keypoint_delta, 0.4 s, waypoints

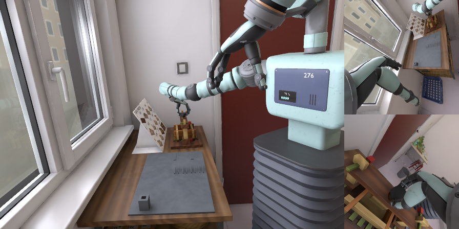R 45 373 1350, 0 100 0, 100 0 2, 36, tips 13 14 105, 18 63 105, 4 63 106. L 123 63 417, 0 100 0, 72 0 -70, 81, tips 13 10 103, 18 -89 104, 3 -90 105. Base. Camera 557, -2 27 96, 100 8 0

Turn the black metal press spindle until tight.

R500500500496501500505501500t500499500i500501500m500502500 L500500500 B500500500
